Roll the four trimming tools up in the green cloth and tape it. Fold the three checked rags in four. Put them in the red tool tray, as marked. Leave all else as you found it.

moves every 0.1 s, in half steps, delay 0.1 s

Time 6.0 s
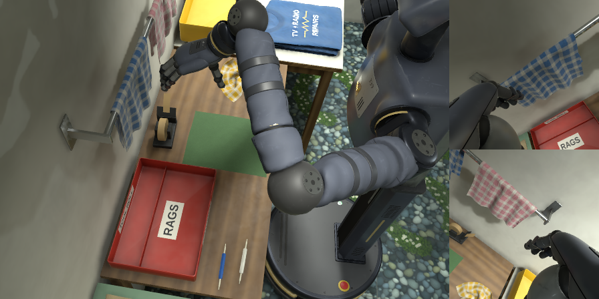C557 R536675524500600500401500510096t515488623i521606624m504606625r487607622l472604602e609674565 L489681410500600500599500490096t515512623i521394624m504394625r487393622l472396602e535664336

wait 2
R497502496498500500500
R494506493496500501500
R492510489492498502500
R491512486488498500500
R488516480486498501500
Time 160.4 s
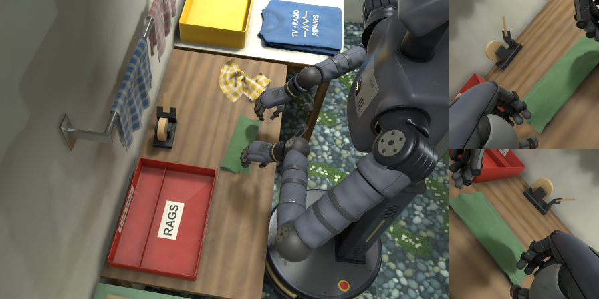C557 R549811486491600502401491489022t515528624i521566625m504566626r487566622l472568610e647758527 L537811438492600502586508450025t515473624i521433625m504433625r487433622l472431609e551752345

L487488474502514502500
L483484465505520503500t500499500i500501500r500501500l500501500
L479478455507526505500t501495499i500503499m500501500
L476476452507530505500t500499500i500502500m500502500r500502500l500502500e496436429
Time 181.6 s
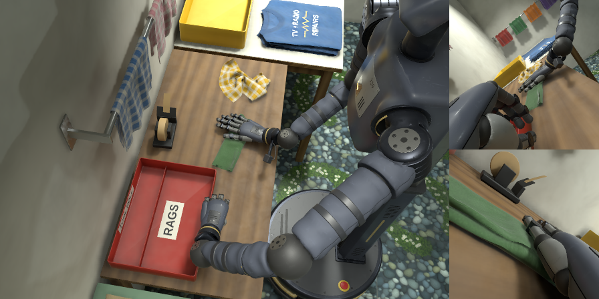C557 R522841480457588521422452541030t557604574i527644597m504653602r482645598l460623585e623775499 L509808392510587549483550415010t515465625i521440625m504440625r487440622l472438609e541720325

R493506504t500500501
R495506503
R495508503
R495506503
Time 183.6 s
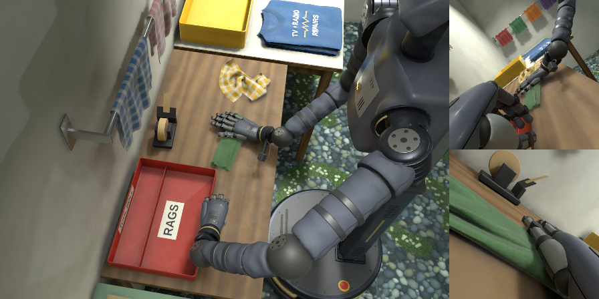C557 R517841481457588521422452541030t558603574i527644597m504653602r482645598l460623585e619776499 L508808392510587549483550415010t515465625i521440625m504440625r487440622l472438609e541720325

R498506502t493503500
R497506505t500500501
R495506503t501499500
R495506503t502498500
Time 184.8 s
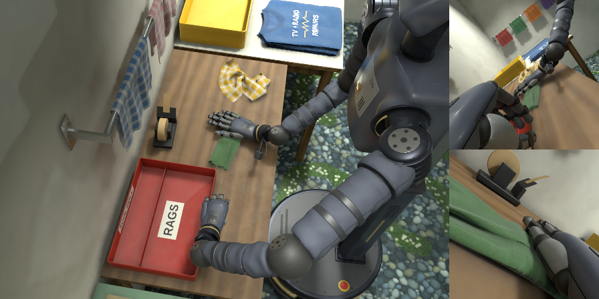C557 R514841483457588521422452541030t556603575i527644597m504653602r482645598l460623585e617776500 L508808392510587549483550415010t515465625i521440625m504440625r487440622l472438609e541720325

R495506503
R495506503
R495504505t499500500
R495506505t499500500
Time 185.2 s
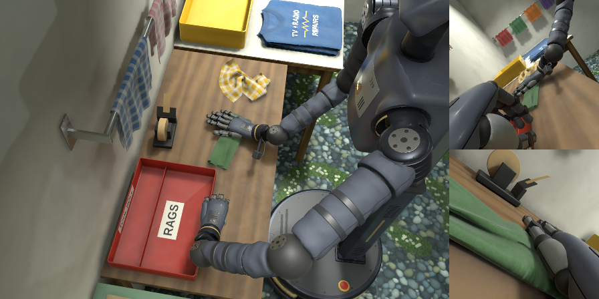C557 R512841483457588521422452541030t557604574i527644597m504653602r482645598l460623585e616776500 L509808392510587549483550415010t515465625i521440625m504440625r487440622l472438609e541720325

R495506505
R495506503
R493506504
R493506504
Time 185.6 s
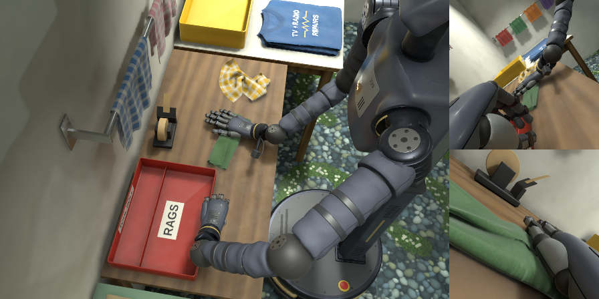C557 R511841484457588521422452541029t555604574i527644597m504653602r482645598l460623585e615776500 L509808392510587549483550415010t515465625i521440625m504440625r487440622l472438609e541720325

R493506504
R495506503
R495506503
R495506503
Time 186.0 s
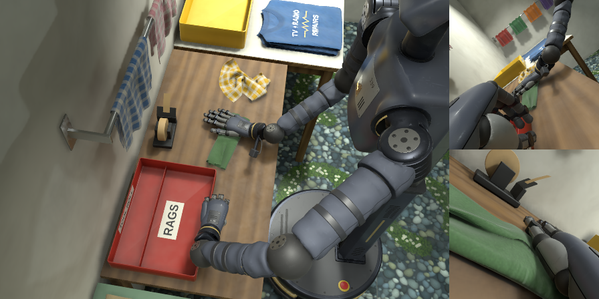C557 R510841485457588521422452541029t555604574i527644597m504653602r482645598l460623585e614776500 L509808392510587549483550415010t515465625i521440625m504440625r487440622l472438609e541720325

R495506503
R495506503
R495506503
R495506503
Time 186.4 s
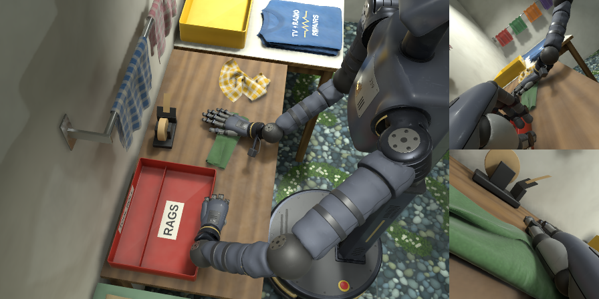C557 R509841485457588521422452541029t555604574i527644597m504653602r482645598l460623585e613776500 L509808392510587549483550415010t515465625i521440625m504440625r487440622l472438609e541720325

R495506503
R493506504
R493506504
R495506503
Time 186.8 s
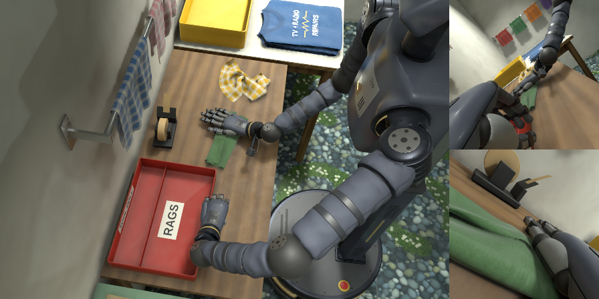C557 R507841486457588521422452541029t555604574i527644597m504653602r482645598l460623585e612776500 L509808392510587549483550415010t515465625i521440625m504440625r487440622l472438609e541720325

hold
hold
hold
hold
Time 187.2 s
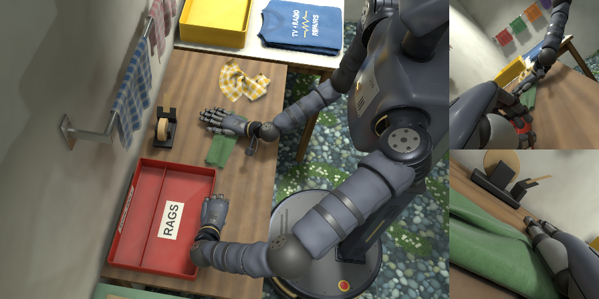C557 R506841486457588521422452541030t555604574i527644597m504653602r482645598l460623585e611776500 L509808392510587549483550415010t515465625i521440625m504440625r487440622l472438609e541720325

R500506500
Rt500499500
Rt499500500
Rt499500500
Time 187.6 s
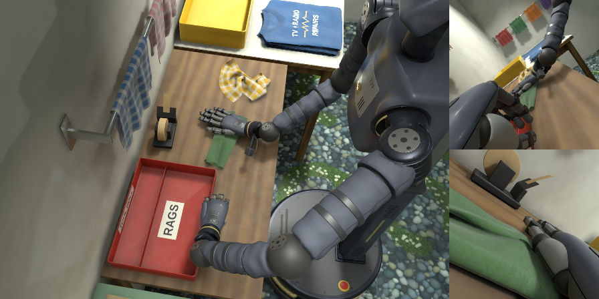C557 R506841486457588521422452541030t555604574i527644597m504653602r482645598l460623585e611776500 L509808392510587549483550415010t515465625i521440625m504440625r487440622l472438609e541720325

Rt497501500
Rt496501500
R500500500500500500500
R500498500
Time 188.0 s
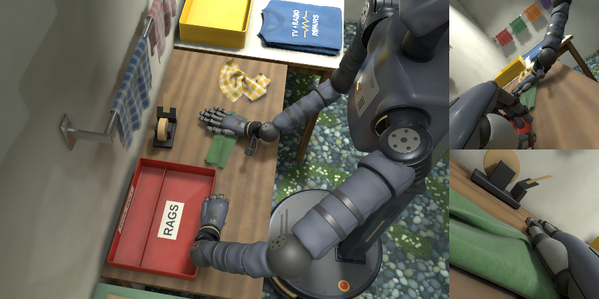C557 R506841486457588521422452541029t551605574i527644597m504653602r482645598l460623585e611776500 L509808392510587549483550415010t515465625i521440625m504440625r487440622l472438609e541720325

R500494502502500500500t499501500
R502482500
R502468500502500500500t502500501
R500456502501494496500t505499500
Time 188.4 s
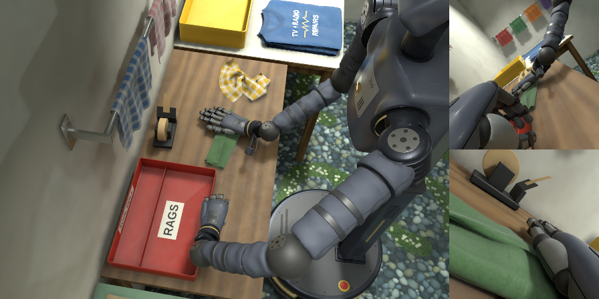C557 R506838486458588521422453540028t550606574i527644597m504653602r482645598l460623585e613776500 L508808392511587549483550415010t515465625i521440625m504440625r487440622l472438609e541720325

R498450502498488490500t505498500
R499448506497484484500t502499500
R500448508496482482500t501499500
R500448510496478480500
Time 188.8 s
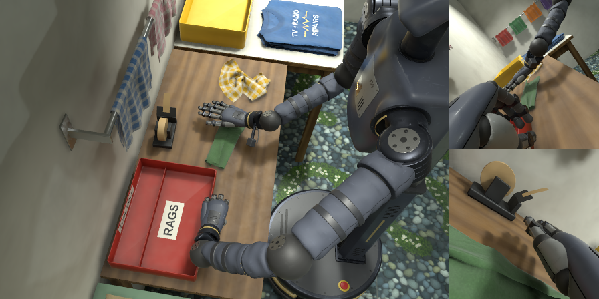C557 R507829487462591518416458535029t555604574i527644597m504653602r482645598l460623585e615775506 L508808392510587549483550415010t515465625i521440625m504440625r487440622l472438609e541720325

R500448510494478481500t501500500e484474571
R502450512494478481500e478470574
R503452514494478481500
R505452515496478480500
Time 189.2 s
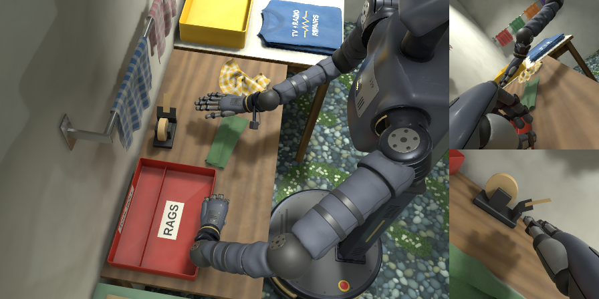C557 R507819489473596509407472522030t556604574i527644597m504653602r482645598l460623585e613770520 L508808392511587549483550415010t515465625i521440625m504440625r487440622l472438609e541720325

R506450517496478480500t501500500
R506456517494480481500
R506462517494484483500t499500500
R504472511498488488500t497501500
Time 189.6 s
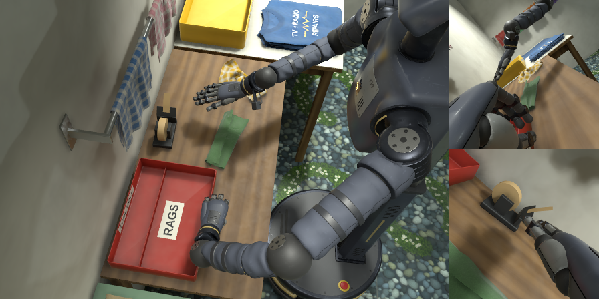C557 R509808492487599503401487506030t557603574i527644597m504653602r482645598l460623585e606760536 L508808392511587549483550415010t515465625i521440625m504440625r487440622l472438609e541720325

R504482507498492492500t496501500
Rt499501500
R500498502
hold
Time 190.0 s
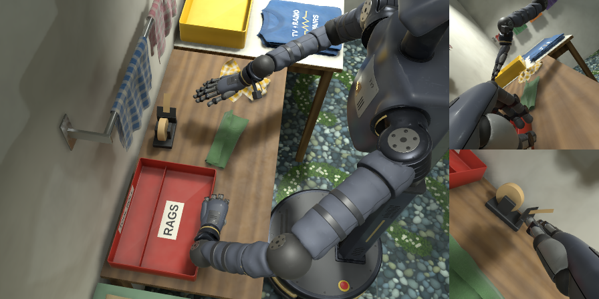C557 R510804494492600501400492501029t554605574i527644597m504653602r482645598l460623585e605757539 L508808392511587549483550415010t515465625i521440625m504440625r487440622l472438609e541720325

hold
Rt502498501i499499501m500499500
Rt518483510i496492509m500481514r500494506l500499501
Rt523455528i492479518m499435522r502455523l502484513
Rt503427543i490473521m501402493r506411507l510441516
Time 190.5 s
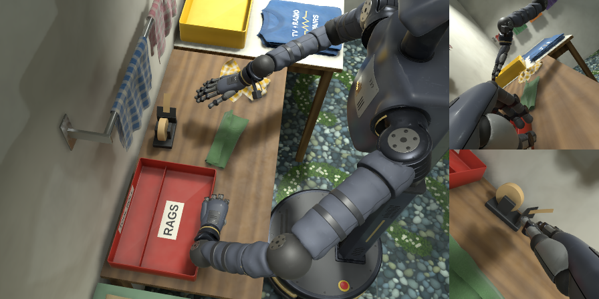C557 R510804494492600501400492501028t572587585i523635607m504627620r483631609l461619589e605757539 L508808392511587549483550415010t515465625i521440625m504440625r487440622l472438609e541720325

Rt461412541i493474516m502417457r507409467l517421488
Rt441426522i497482509m500459453r505446449l515439461
Rt453456505i498489505m500491478r502484463l512478462
Rt477480497m501498493l504498481
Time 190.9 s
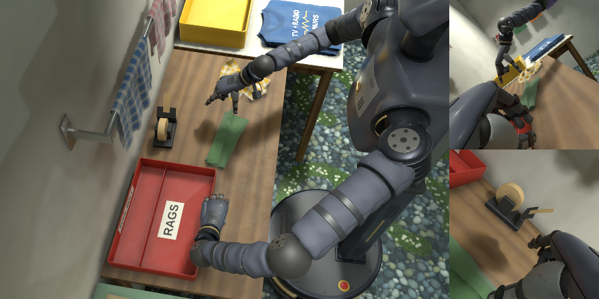C557 R510805494492600501400492501062t530500626i516608623m505544579r490541575l477539571e605757539 L508808392511587549483550415010t515465625i521440625m504440625r487440622l472438609e541720325

Rt491493498m501500497r500499495l501500495
Rm501500497r500500497l501500498
R500500500500498500500
R501500504498496502500l500500499
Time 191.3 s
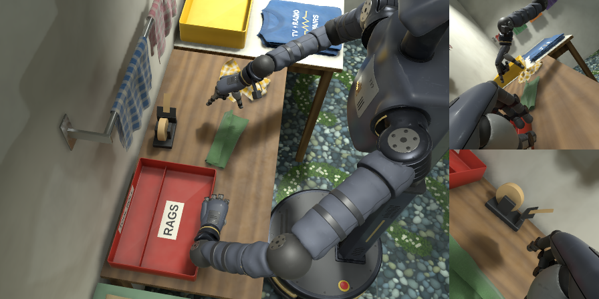C557 R510805494492600501400492501071t515488623i515605624m506544575r490540566l479539560e605757539 L508808392511587549483550415010t515465625i521440625m504440625r487440622l472438609e541720325

R502500508497492505500t500503501i500497501
R505502513495484505500
R506504519493478507500t500506501i500496501
R504504522492474510500t500504501i500496501
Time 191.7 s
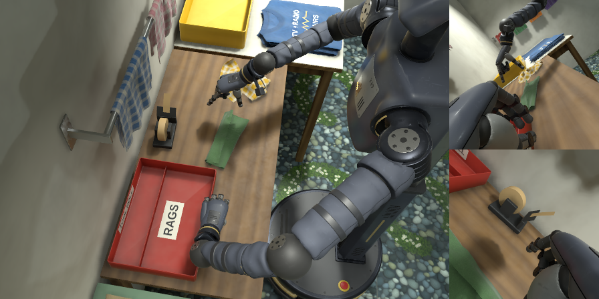C557 R510805495489599498401489493067t515491624i515603625m506543575r490540566l478539560e607755542 L508808392511587549483550415010t515465625i521440625m504440625r487440622l472438609e541720325

R504504522490470512500t500510502i500490502m500500498r500501499l501500499
R505502524490470512500t500503500i500496500m499500500r500501500l501500500
R505502524490470510500t500506501i500494501m500500499r500500499l500500499
R504504522490470510500t500497499i500502499m500500501r500500501l500500501
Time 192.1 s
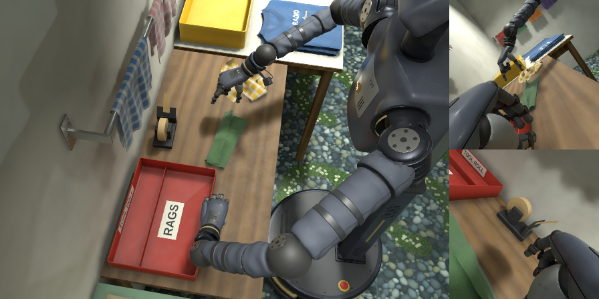C557 R511806500482597487407479470055t515499625i515594626m506543574r490541565l479539559e609742553 L508808392510587549483550415010t515465625i521440625m504440625r487440622l472438609e541720325

R502502522494478509500t500501499i500498499
R501500514497490505500e498482511
Rt500503500e515516493
Rt500507501i500492501m500500499r500500499l500500499e523532481
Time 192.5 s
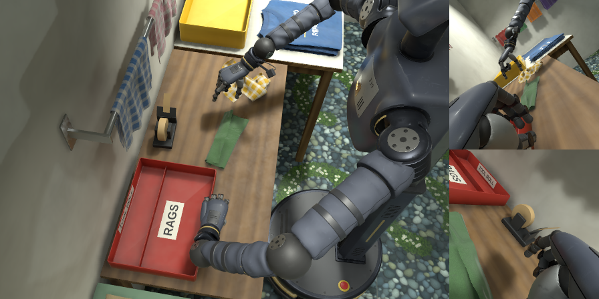C557 R511806503479596482411474462053t515500624i516592625m506543574r490540566l479539560e608737556 L508808392511587549483550415010t515465625i521440625m504440625r487440622l472438609e541720325

Rt500501500i499500500m500500499r500500499e524536479
Rm499500500e525540474
Rm500500501e527544470
Rr500500501e527544464
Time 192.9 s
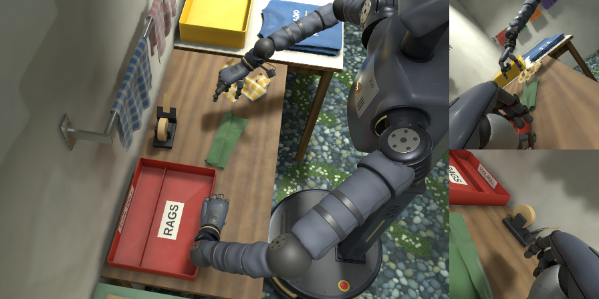C557 R511806503480596482411474462051t515501625i515592625m506543574r490540565l478539559e613745551 L508808392510587549483550415010t515465625i521440625m504440625r487440622l472438609e541720325

R502502502498496502500t500503500i501497500l500500501e521534471
R504504511495484505500t500505501i501494501m500500499r500500499l501500500e504500499
R504504520494474509500t499500500i500498500m500500499r499500500e493482516
R502504528492472512500t500503500i500496500r499500500
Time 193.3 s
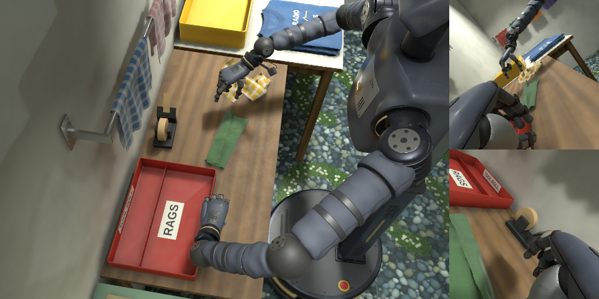C557 R512806504479595478415471456047t515504625i515588626m506544574r490540566l479539559e615748548 L509808392510587549483550415010t515465625i521440625m504440625r487440622l472438609e541720325

R503504526492472512500t500507499r500500501
R505502524490470512500i500495500m500500501
R504502522490470512500t500506500i500495500
R502504522490470512500t500504500i500495500
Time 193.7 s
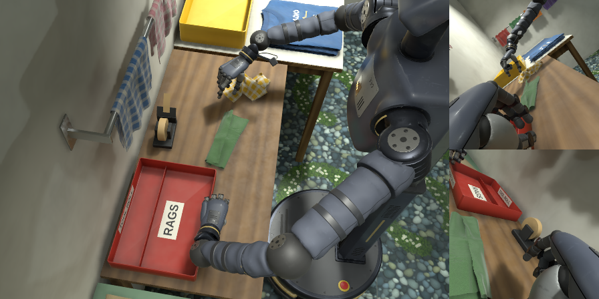C557 R513807509477592467429461442038t515510624i515584625m506543574r490540566l479539559e614749547 L508808392511587549483550415010t515465625i521440625m504440625r487440622l472438609e541720325

R502504522492470512500i500495500
R503504524492470510500t500503500i500495500
R503504524492470510500t500508500i500495500
R503504524492470510500t500504500i500495500
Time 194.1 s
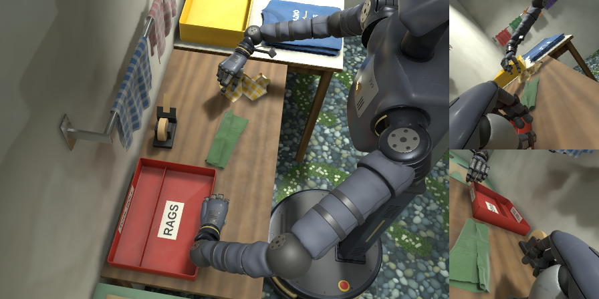C557 R513808514478587456446451431031t515514624i515577625m506543575r490540566l479539559e609753543 L508808392510587549483550415010t515465625i521440625m504440625r487440622l472438609e541720325

R503504524492470512500t500508500i500495500
R502506522492470512500t500503500i500495500
R502506522492472510500t500509500i500495500
R502504520491474508500t500504500i500495500
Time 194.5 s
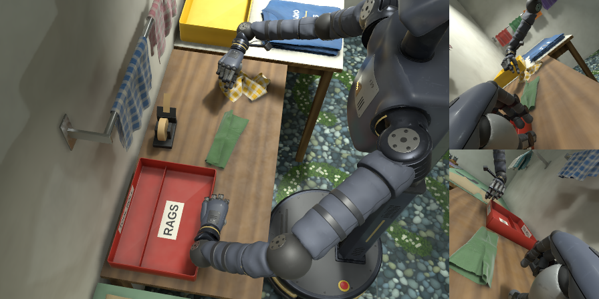C557 R514809518481582446467443425021t515522624i515572626m506543575r490540566l479539559e597754540 L508808392510587549483550415010t515465625i521440625m504440625r487440622l472438609e541720325

R503502516493478507500t500504500i500495500
R502502510497484505500t500502499i500497499
R502502508498490502500t501510498i501491498m500500498r500500498l500500499
Rt500501500i499500500m500500499r500500499l500500501
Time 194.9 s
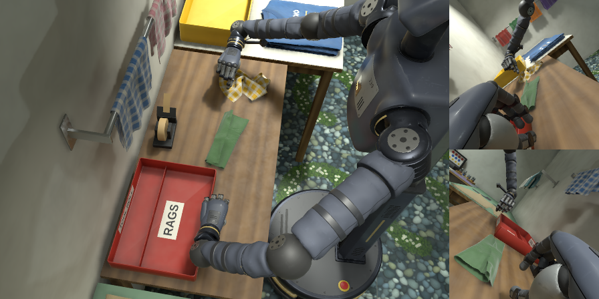C557 R514809521485579440481438424013t515527624i516566625m506543575r490540566l479539559e584751537 L508808392510587549483550415010t515465625i521440625m504440625r487440622l472438609e541720325

Rt500507499i500493499m500500499r500500499l500500499
R502500500t499498501i499502501m500500501r500500501l500500501
Rt500507498i501492498m500500499r500500499l500500499
Rt500497501i500503501m500500501r500500501l500500501
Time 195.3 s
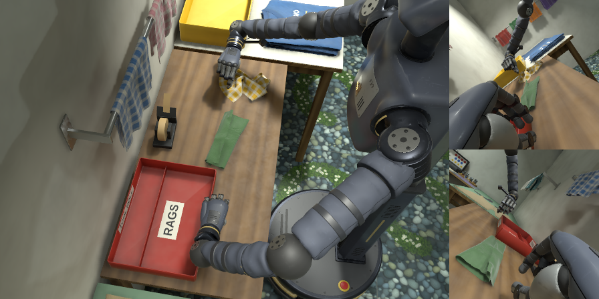C557 R514809521485579440482438424006t515532624i515562625m506543574r490540566l479539559e582751537 L508808392510587549483550415010t515465625i521440625m504440625r487440622l472438609e541720325

R500500498
R496500493502502500500i499505501
R493502483504504499500
R490506471505508497500t500499500
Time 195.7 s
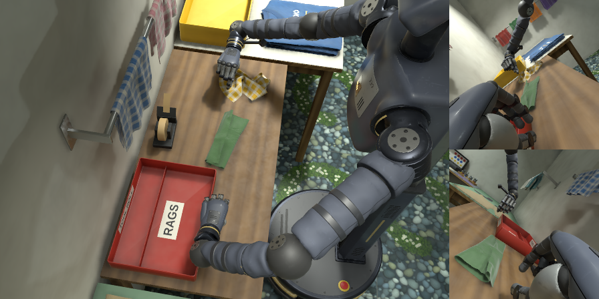C557 R514809520485579441481439423009t515530624i515564625m506543574r490540566l478539560e583751537 L508808392511587549483550415010t515465625i521440625m504440625r487440622l472438609e541720325

R488512460507510496500
R486518452509512496500e535516499
R486522450511514496500e535514499
R489524455511516496500
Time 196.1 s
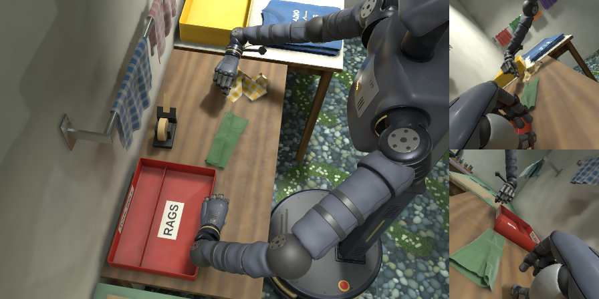C557 R511812512483583447473445421010t515529624i515564625m506544574r490540566l478539560e589754537 L508808392511587549483550415010t515465625i521440625m504440625r487440622l472438609e541720325

R492528459510516498500
R495532464510514498500
R498534470509512496500
R499534476505508497500
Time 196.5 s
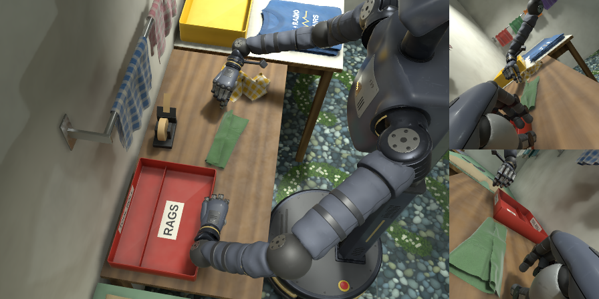C557 R509819504480588456463452421010t515529624i515564625m506544574r490540566l478539560e595758535 L508808392510587549483550415010t515465625i521440625m504440625r487440622l472438609e541720325

R503532483
R502524491
R503514495
R502506498
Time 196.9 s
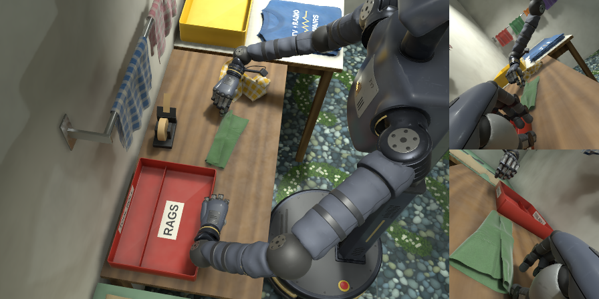C557 R509825501480588458461453421009t515529624i515564625m506544574r490540566l478539560e595760532 L508808392511587549483550415010t515465625i521440625m504440625r487440622l472438609e541720325

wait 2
Rt500498500
R500504500
hold
Rt500497501
R498504500
R494504501t500496501
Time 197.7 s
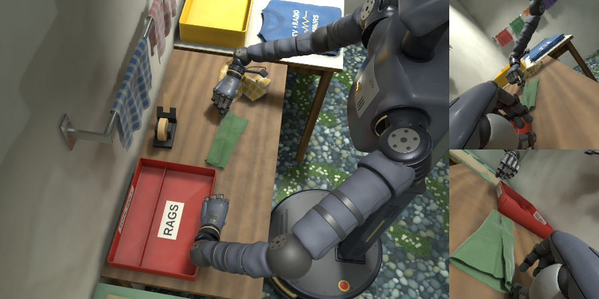C557 R510825501480588458461453421008t515531624i515564625m506544574r490540566l478539560e595760531 L508808392510587549483550415010t515465625i521440625m504440625r487440622l472438609e541720325

R492504502
R488504502t499495501
R487504505
R483504507t497494502
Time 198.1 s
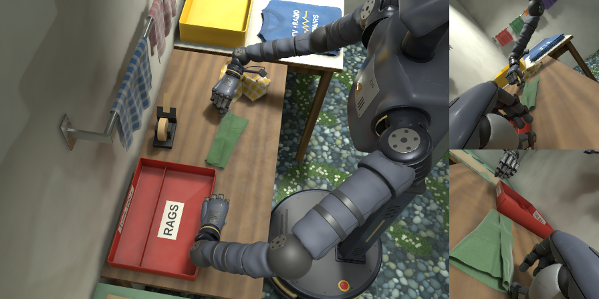C557 R508825501480588458461453421008t517531624i515564625m506544574r490540566l478539560e592760531 L509808392510587549483550415010t515465625i521440625m504440625r487440622l472438609e541720325

R481504508
R479504508
R477504509t496493501
R473504509t496492501
